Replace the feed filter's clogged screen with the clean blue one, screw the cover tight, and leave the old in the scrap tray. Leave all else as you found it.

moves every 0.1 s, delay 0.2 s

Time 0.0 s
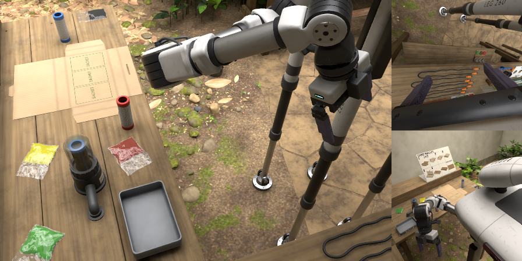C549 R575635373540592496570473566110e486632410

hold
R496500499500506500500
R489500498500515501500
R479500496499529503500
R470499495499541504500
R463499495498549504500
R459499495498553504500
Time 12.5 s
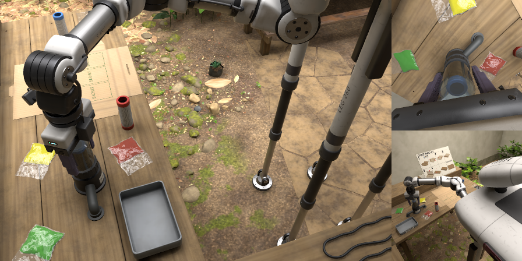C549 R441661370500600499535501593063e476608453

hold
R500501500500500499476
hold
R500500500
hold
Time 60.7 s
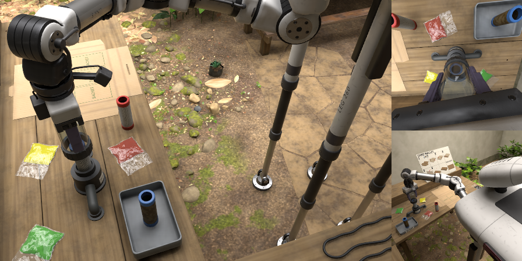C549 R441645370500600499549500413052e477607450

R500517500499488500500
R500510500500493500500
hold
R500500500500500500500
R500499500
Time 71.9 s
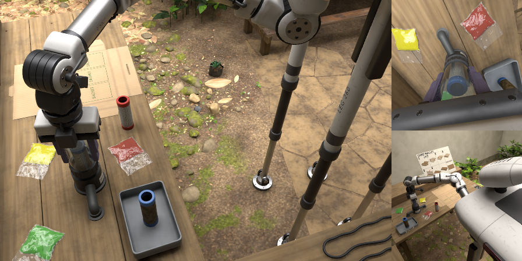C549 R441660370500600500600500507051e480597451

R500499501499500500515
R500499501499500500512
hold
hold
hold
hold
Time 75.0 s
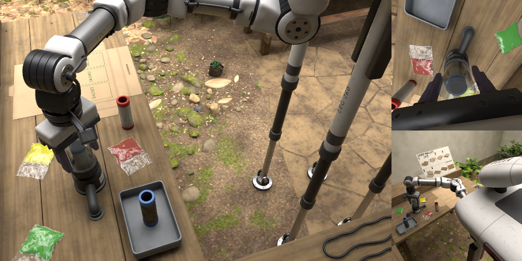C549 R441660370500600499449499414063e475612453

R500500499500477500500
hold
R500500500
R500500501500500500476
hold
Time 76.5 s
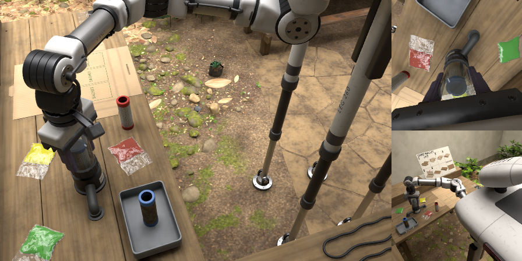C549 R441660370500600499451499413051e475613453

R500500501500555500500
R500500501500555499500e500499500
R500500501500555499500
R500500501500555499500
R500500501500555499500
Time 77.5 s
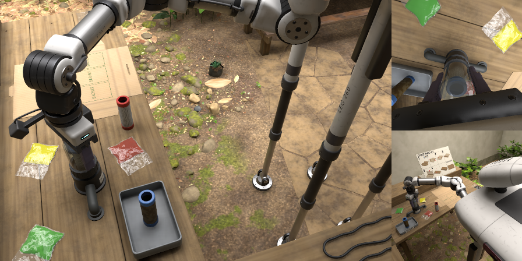C549 R441660370500600499435500576051e476608453

R500500501500555499500
R500500501500555499500
R500500501500555499500
R500500501500555499500
R500500501500555500500
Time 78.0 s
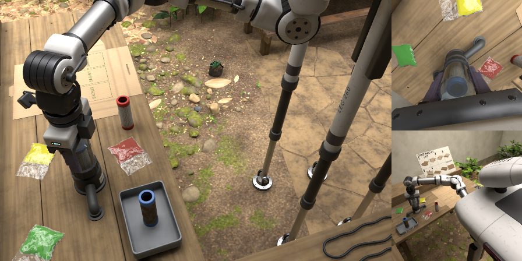C549 R441661370500600500524501597051e477604453

R500500501500555500500
R500500501500555500500
R500500501500555500500
R500500501499543500500
R500500501499523500500
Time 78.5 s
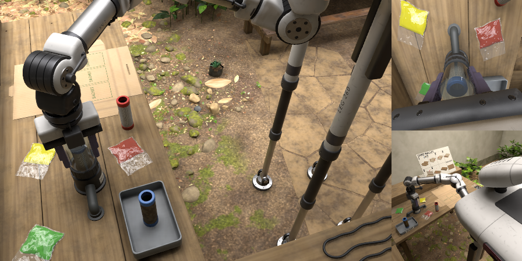C549 R441661370500600500593500536051e479600452

hold
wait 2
R500500501499500500514
R500500501500500500511
hold
hold
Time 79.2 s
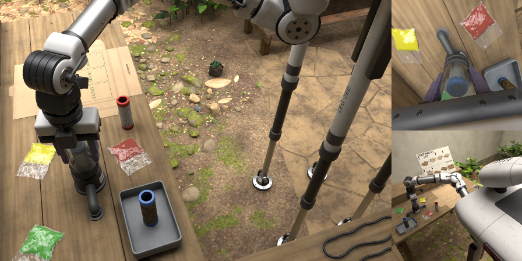C549 R441661370500600499600500507051e480598451

hold
hold
R500500500499488500500
R500500500499468500500
R500500500500452500500
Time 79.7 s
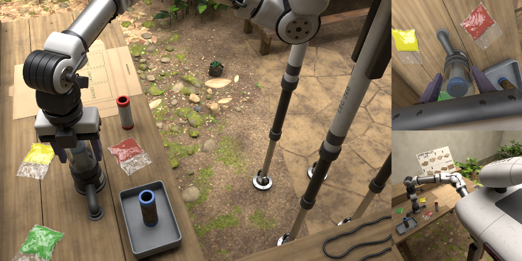C549 R441661370500600500600500507062e480598452

R500500499500446500500
R500500499500445500500
R500500500500445500500
R500500500500445501500
R500501500500445500500
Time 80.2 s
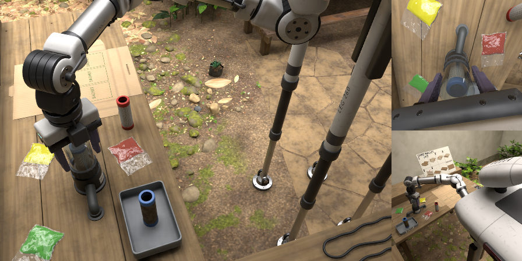C549 R441661370500600499568500574062e478602453

R500500500500445500500
R500500500500445500500
R500500500500444500500
R500500500500444500500
R500500499499445500500
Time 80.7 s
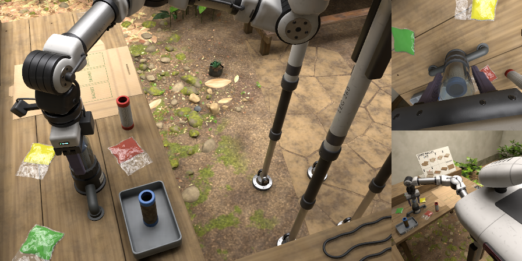C549 R441661370500600499478501598062e477606453

R500500500499445500500
R500500500500445500500
R500500500500445501500
R501501500500445500500
R500501500500445500500
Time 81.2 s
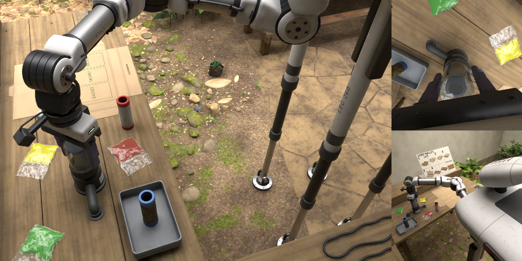C549 R441661370500600499407501537062e476609453

R500500500500445500500
R500500500499445500500
R500500500500445500500
R500500500500445500500
R500500499500445500500
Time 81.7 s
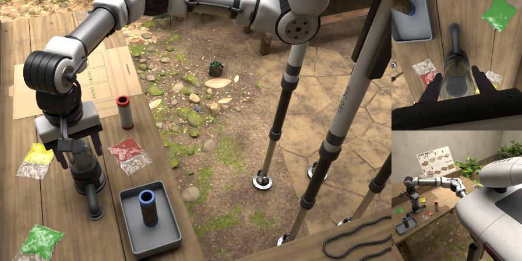C549 R441661370500600499422499437062e475612453

R500500500500445500500
R500500500500445500500
R500500500500445500500
R500500500500456500500
R500500500500477500500
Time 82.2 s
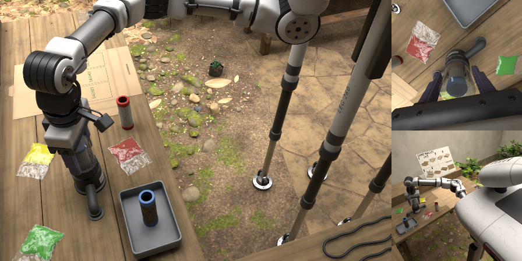C549 R441661370500600499497499400062e475614453

hold
hold
R500500500500500500477
hold
hold
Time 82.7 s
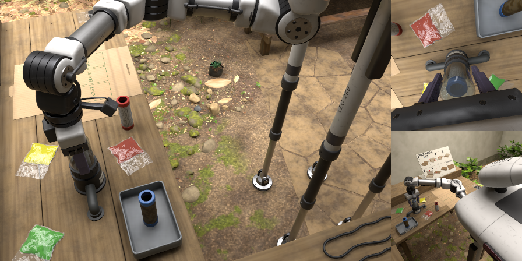C549 R441661370500600499536499407062e475615453

hold
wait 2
R500500500500513500500
R500500500500535500500
R500500500500552500500
R500500500500558500500e500500500
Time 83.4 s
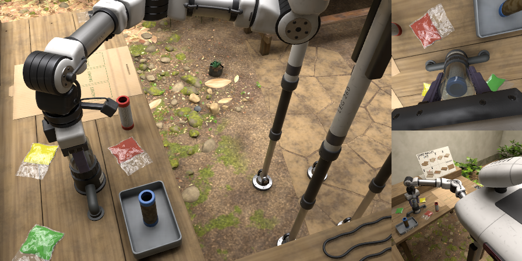C549 R441661370500600499531499405052e475615453

R500500501500559500500
R500500501500559500500
R500500501500559500500
R500500501500559500500
R500500501500560499500
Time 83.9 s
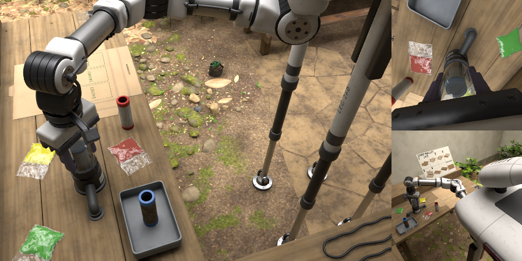C549 R441661370500600499439499420052e475614453

R500500501500560499500
R500500501500559499500
R500500501500559499500
R500500501500559499500
R500500501500559499500
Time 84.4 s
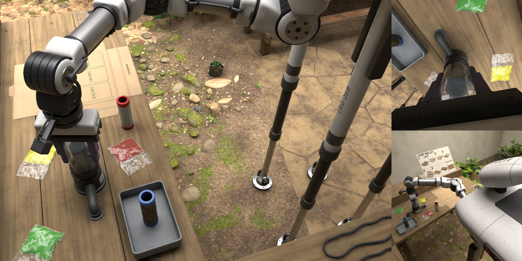C549 R441661370500600499401500511052e476611453

R500500501500559499500
R501500501500560499500
R501500501500560499500
R500500501500559499500
R500500501500559499500
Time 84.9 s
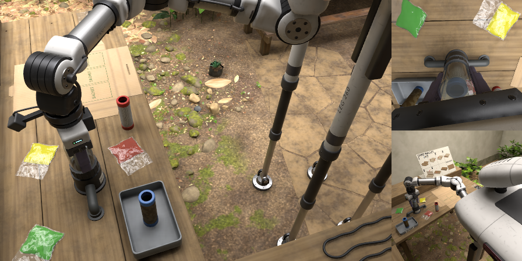C549 R441661370500600499459500591052e477607453

R500500501500559499500
R500500501499556499500
R500500501499550500500
R500500501499542500500
R500500501499532500500
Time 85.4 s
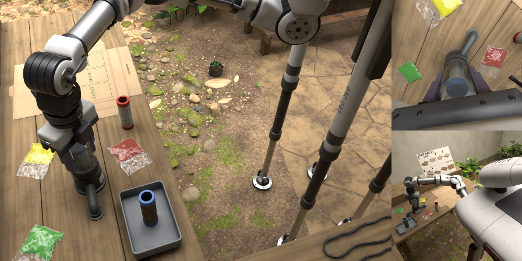C549 R441661370500600500556500583052e478603452

R500500500500523500500
R500500500500513500500
hold
R500500501
hold
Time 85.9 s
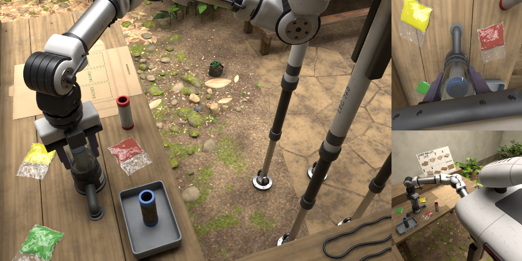C549 R441661370500600499586500552051e478601452

R500500501500505500515
hold
hold
hold
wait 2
R500498500500501500540
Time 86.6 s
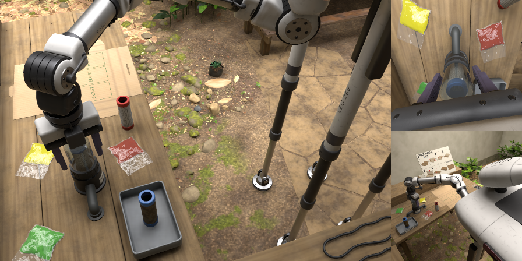C549 R441661371500600499587500549066e478601452

R500491500500501500540
R500481500500501500529
R500468499
R500458499499498500500
R502454502499485505500e504490506
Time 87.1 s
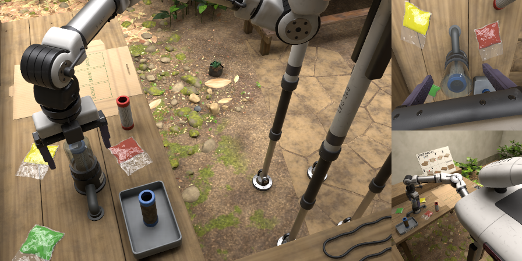C549 R441656371500600500588500547106e479599452

R506456505498472510500e502493517
R515464511498465513500e501498531
R523471516498464514500e503497540
R529482520498464513500e502507545
R531488520498466512500e501514543
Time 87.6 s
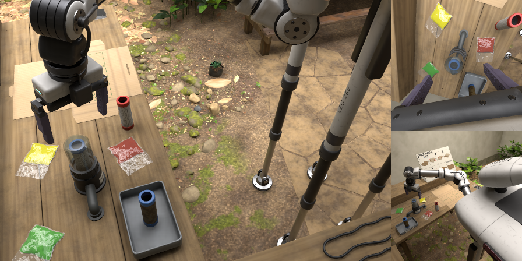C549 R445636373487599494564513576109e481594458

R526494516498473509500e501514535
R518496511499481507500e502509524
R510498506500490503500e502503512
hold
hold
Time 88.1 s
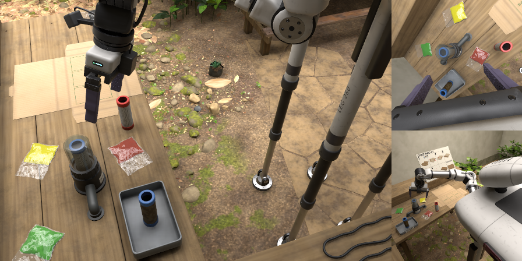C549 R457631381474595483519523596109e482598477

R500501500500500500500
hold
hold
hold
hold
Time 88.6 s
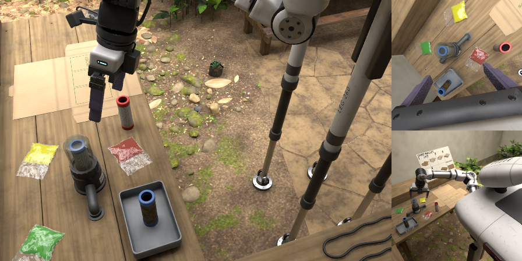C549 R458631382474595482517523596109e483598478

hold
hold
hold
hold
hold
